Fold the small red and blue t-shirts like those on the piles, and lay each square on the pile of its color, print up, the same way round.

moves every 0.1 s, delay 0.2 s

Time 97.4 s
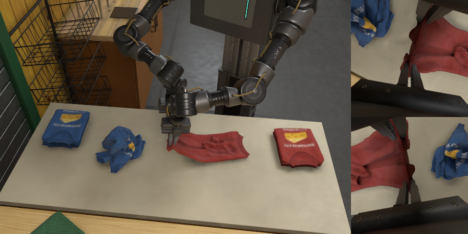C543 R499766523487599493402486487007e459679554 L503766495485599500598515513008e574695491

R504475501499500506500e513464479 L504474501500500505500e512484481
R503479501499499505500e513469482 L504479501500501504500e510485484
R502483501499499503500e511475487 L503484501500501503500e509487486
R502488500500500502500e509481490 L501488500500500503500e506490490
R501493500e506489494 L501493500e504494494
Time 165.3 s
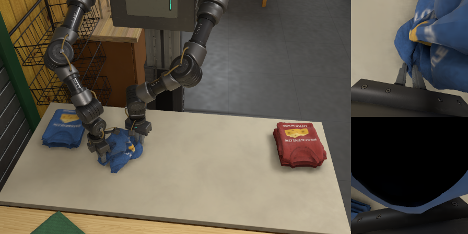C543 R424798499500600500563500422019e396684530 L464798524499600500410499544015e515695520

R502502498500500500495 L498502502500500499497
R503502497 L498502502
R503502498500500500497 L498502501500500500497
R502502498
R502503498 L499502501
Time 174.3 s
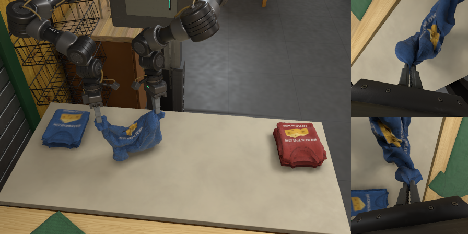C543 R432733494505596471524471407005e375643529 L488733505505596471457528586005e528629502

R507477490494507498500 L516477479494510497500
R507477490494507498500 L516478479495510497500
R507478491494507499500 L516478479495511497500
R507478491494507499500 L516477479494511497500
R508477490494507499500e512478497 L515477480494510498500
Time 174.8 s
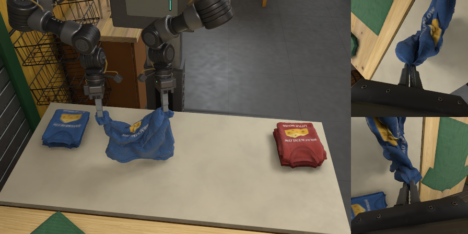C543 R435721489503592460511460409005e378636528 L497721494504592461476539589005e540619502

R508476491494506499500e517471497 L515477480494509498500
R508476491494506499500e516473498 L515476480493509498500
R508475492493505500500e517473499 L515475481492508498500
R508475492492504501500e519470500 L514474481492507498500
R508474492492505501500e520473500 L514474481492507498500
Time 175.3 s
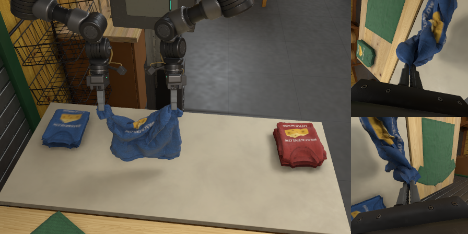C543 R440708484499587450499450413005e386623526 L505708483499587450494550586005e553611504

R508475492493505500500e520474502 L513476482492507499500
R508477492493504500500e520473503 L512478483493507499500
R507481493494503500500e518479503 L511481485494505499500
R505486495496502500500 L507485489495504499500
R502491497497502500500 L504491494
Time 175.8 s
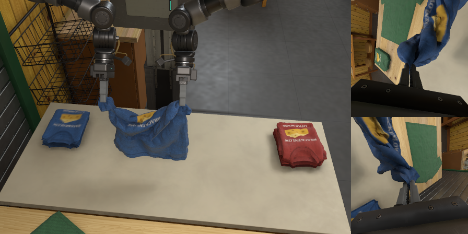C543 R444695479494579439493439421005e397609527 L512695473495579439506561579005e566605508

L501495497498501500500
hold
L499500500
hold
hold
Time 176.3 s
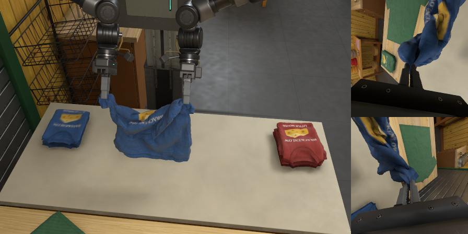C543 R445692478493577436491436424005e399607528 L514692471493577436508564576005e569605509

hold
hold
hold
hold
hold
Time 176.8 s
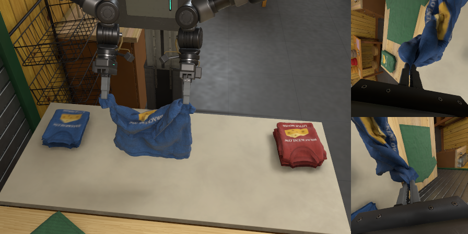C543 R445692478493577436491436424005e399607528 L514692471493577436508564576005e569605509

hold
hold
hold
hold
hold
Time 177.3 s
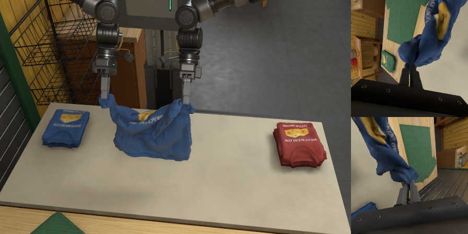C543 R445692478493577436491436424005e399607528 L514692471493577436508564576005e569605509

hold
hold
hold
hold
hold
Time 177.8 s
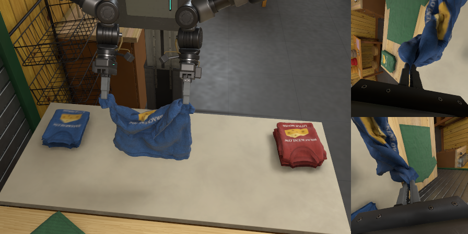C543 R445692478493577436491436424005e399607528 L514692471493577436508564576005e569605509

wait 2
L501500500
R498499501 L503500500
R495499501 L505499500
R494499501 L505499500
R494499501 L505499500
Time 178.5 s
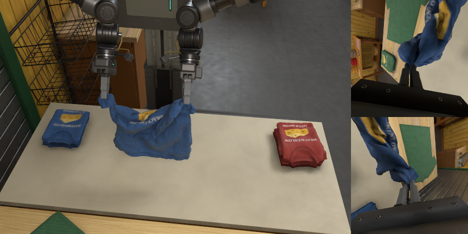C543 R444692478493577436492436424005e398607528 L515692471493577436508564576005e571605509

R494500502 L506500500
R494500502 L506500500
R495500501 L506500500
R495499501 L506499500
R494499501 L506499500
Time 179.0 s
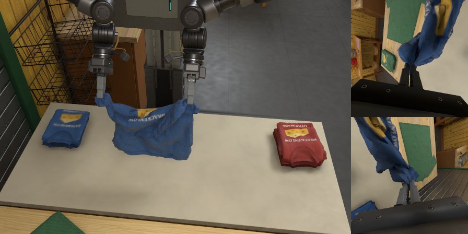C543 R441692479493577436492436424005e394607529 L518692470493577436508564576005e574606510

R494499501 L505499500
R494500501 L505499500
R494500501 L506500499
R494499501 L506500499
R494499501 L506500500
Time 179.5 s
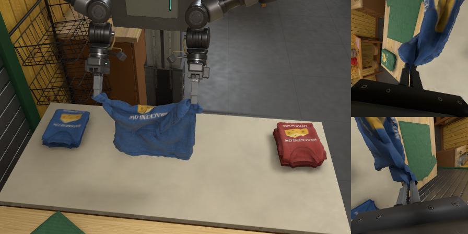C543 R438692479493577436492436424005e391607530 L521692470493577436508564576005e578606511

R495499501 L506499500
R494500501 L506499500
R494499501 L505499500
R494499501 L505499500
R494499501 L505500499
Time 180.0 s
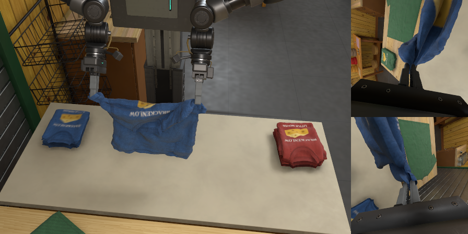C543 R435692480493577436491436424005e388608531 L524692470493577436508564576005e582607512

R494500501 L506500499
R494500501 L506500500
R494500501500500501500 L506499500
R494499502 L506499500
R494499502 L506499500
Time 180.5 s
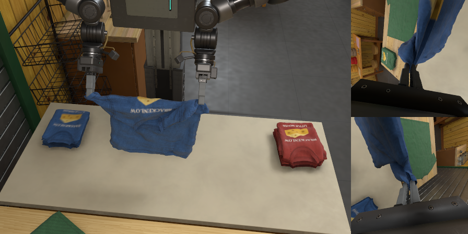C543 R432691480493577436492436424005e385608532 L527692470493577436508564576005e585608514

R494499501 L506499500
R495500501 L506500500
R500500500 L499500500
hold
hold
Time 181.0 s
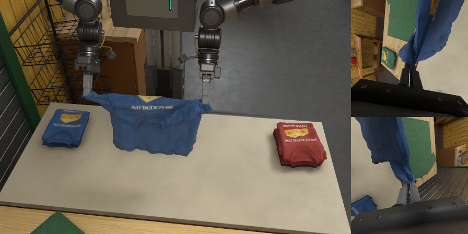C543 R430691481493577436492436424005e383608533 L529691470493577436508564576005e588609515

hold
hold
hold
hold
hold
hold
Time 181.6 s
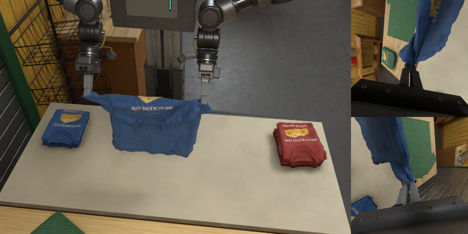C543 R430691481493577436492436424005e383608533 L529691470493577436508564576005e587608514

hold
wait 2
R500503497 L500504497
R500508494 L499508494
R499514490 L499513490501500499500
R499518488501500500500 L498518488
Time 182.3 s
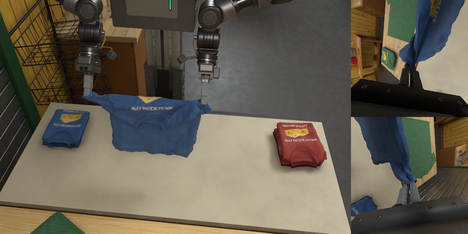C543 R430692480493577436492436424005e383609532 L529693469493577436508564576005e587610513

R500522487 L497522488
R500525488501500499500 L498524489
R500526491 L498525491500501500500
R500526494 L499526494501501500500e498518494
R501527496501500500500 L499527497
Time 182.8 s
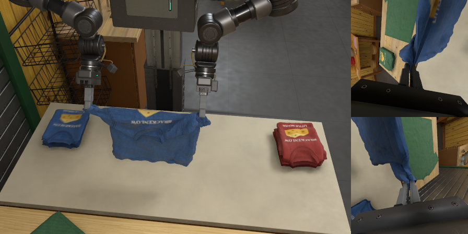C543 R430703473493578438492437423005e383620528 L527703463493578437509563577005e586620509

R501528498e503518495 L499528498501500500500
R500528500501500500500 L500528500
R500527503501500500500 L501527503501500499500
R501525509502500499500 L502525510502500499500
R502523515 L502522516
